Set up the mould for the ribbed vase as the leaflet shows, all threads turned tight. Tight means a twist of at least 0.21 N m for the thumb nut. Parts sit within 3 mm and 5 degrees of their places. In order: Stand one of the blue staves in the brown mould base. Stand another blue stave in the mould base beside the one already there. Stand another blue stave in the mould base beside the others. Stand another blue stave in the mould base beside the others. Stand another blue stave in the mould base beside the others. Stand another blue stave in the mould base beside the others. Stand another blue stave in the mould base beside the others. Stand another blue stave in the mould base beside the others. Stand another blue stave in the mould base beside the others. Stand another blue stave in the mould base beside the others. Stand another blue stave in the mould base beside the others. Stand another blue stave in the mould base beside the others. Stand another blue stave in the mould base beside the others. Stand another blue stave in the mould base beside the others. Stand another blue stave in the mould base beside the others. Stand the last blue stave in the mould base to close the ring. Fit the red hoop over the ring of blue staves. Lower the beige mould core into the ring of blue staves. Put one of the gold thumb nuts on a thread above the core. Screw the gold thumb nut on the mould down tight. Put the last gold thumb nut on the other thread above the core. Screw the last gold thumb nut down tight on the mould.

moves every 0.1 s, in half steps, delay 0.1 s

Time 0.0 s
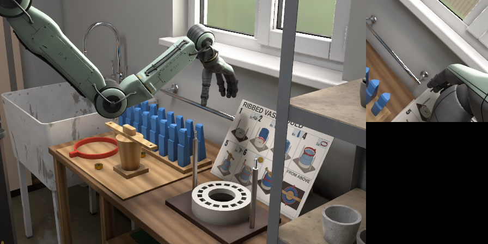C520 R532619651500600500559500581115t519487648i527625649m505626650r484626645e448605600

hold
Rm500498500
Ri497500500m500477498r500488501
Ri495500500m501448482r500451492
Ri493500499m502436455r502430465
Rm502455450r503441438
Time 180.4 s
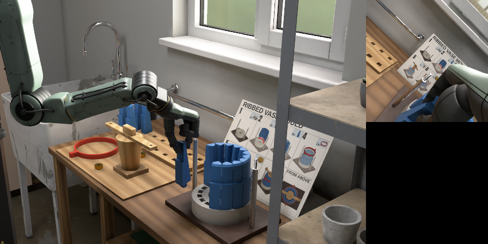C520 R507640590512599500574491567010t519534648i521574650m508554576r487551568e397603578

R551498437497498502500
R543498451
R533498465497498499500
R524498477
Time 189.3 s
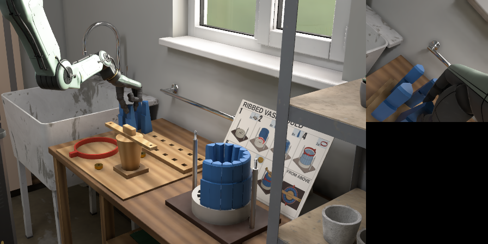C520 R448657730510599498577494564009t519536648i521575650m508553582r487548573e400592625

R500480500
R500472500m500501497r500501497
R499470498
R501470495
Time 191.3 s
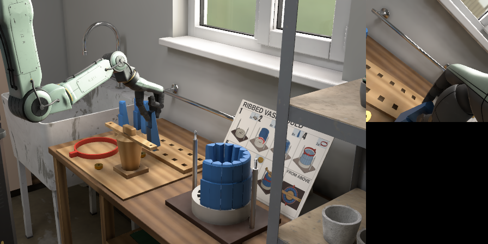C520 R477642667513599498584491554010t519536648i521575650m508554576r487552567e391604584

R539492405501504497500
R538492403501506497500
R535494403499506498500
R534494404497506499500
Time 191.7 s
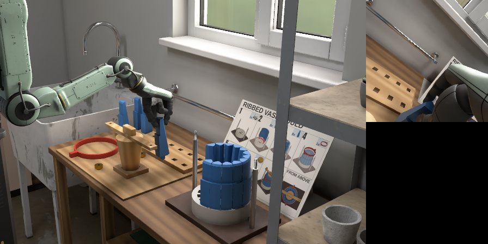C520 R486641645514599498585489551010t519536648i521575650m508554576r487552567e385604578

R531494403497506499500
R529494399499508498500
R529494399499508498500
R533496402498506501500
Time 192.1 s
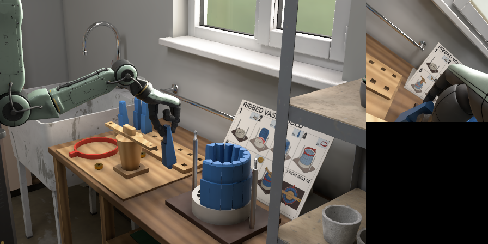C520 R492640623514599497588489547010t519536648i521575650m508554576r487552567e381604577

R536498404497506502500
R544498405497508502500
R548500409497508502500
R555498416497508502500
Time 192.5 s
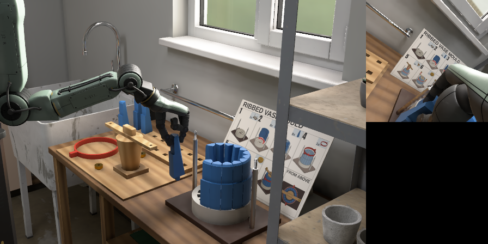C520 R500639601513599496590490543010t519536648i521575650m508554576r487552567e384604579

R556500425498506504500
R552500439499506503500
R546500452498504501500t503520494
R534498466498504501500
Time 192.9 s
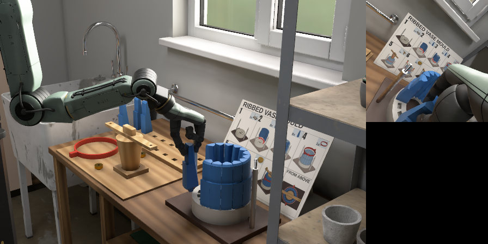C520 R512639584510599495592492538010t519536648i521575650m508554576r487552567e396603579

R522498475
R514498485
R510500489
R507498496497502499500
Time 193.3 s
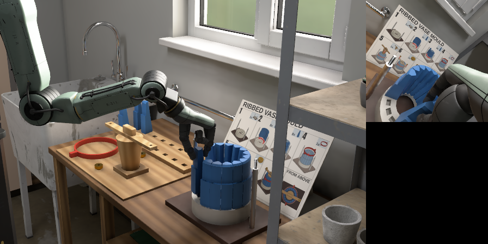C520 R517640578509599495593493537010t519536648i521575650m508554576r487552567e403603578

hold
R498500501500500500500
hold
hold
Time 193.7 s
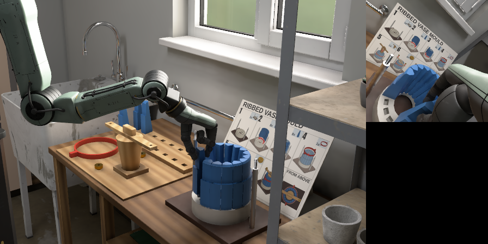C520 R518640578510599494593493536010t520536648i521575650m508554576r487552567e403603578

R503500498500496500500
R507502496499490498500
R509502495499488498500
R507502496500490500500
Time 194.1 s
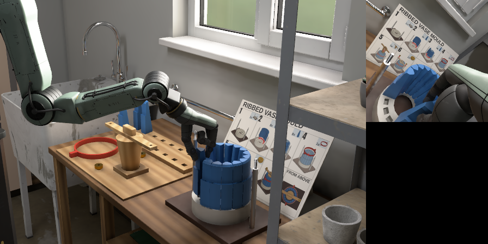C520 R519640577510599494592493540010t520536648i521575650m508554576r487552567e404602577

R502504496
R501506497500498500500
R500504500
R500504500
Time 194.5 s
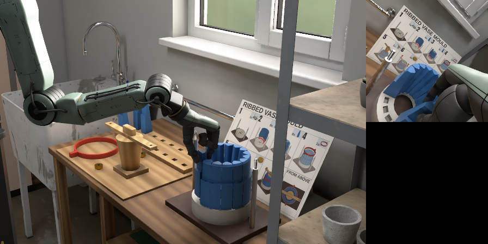C520 R520641576510599494589493544010t520536648i521575650m508554576r487552567e406602577

R500506500
R500508500
R500508500
R498508501
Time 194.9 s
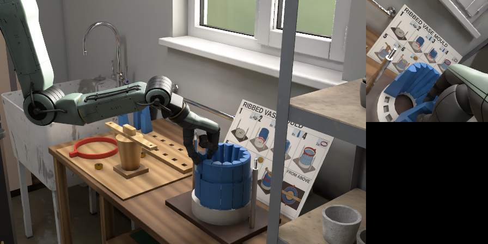C520 R520643576510599494589493544010t520536648i521575650m508554576r487552567e406602577

R498506501
hold
R500498500
hold
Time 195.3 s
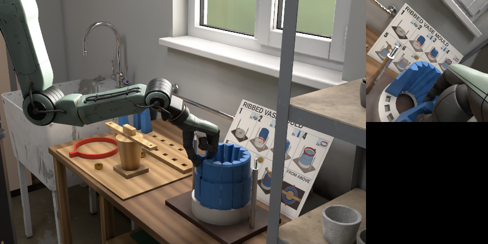C520 R520644576510599494589493544010t520536648i521575650m508554576r487552567e405602577

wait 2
R502510499501500502500
R503522498502498503500t502515496i502485496
R503518498t501505499i501495499
Rt500499500i500501500
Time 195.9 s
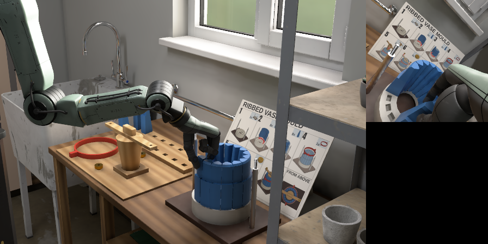C520 R520646576509599495589494545010t519536648i521575650m508554576r487552567e406602576

hold
Ri500501500
R501490502t500499500i500501500
R500474500t500497500i499503500
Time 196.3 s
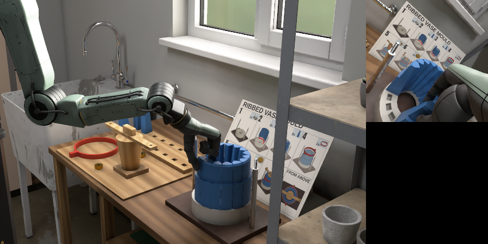C520 R520647576509599495589494545013t519534649i521577650m508554576r487552567e407602576

R498464501t500493500i499507500m500498503r500498503
R498464504m500499505r500499506
R498466517t500497500m500499509r500499506
R497470534m500499509r500499507
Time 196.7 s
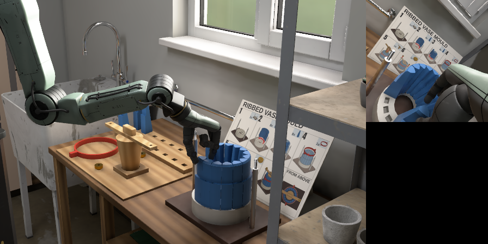C520 R520640576509599495589494545021t519528649i520583650m508553578r487550570e407602576

R490478557500498500500m500498505r500499506
R486488578503496501500m500499504r500498505
R480494593m500500503
R478496601500496500500
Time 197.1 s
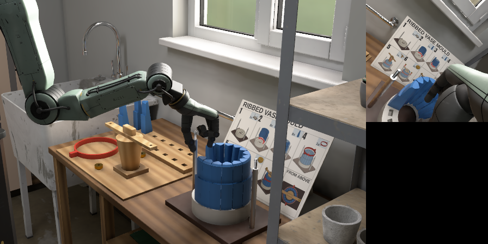C520 R519636588509600496589494546021t519527649i520585650m508551587r487549578e406602578

R477500602503496501500m500501502
R474502601503496501500
R469504602503496501500
R467504601503496501500
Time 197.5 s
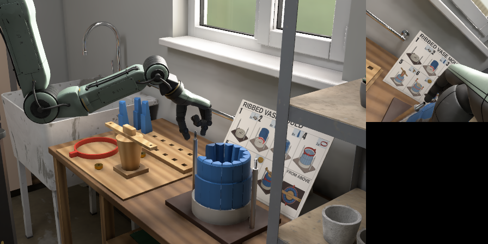C520 R514635611509600497587494548022t519527649i520585650m508552590r487548579e403603582

R466502599503496501500
R464502600503494501500
R463504598503494501500
R463504598503496501500
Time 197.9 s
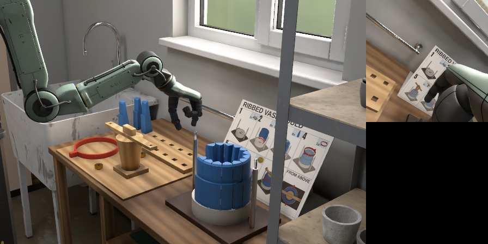C520 R506636633508600498586494551022t519527649i520585650m508552590r487548579e401603585

R460504598503496501500
R460504598503496501500
R460502598503496501500
R460504598504494502500
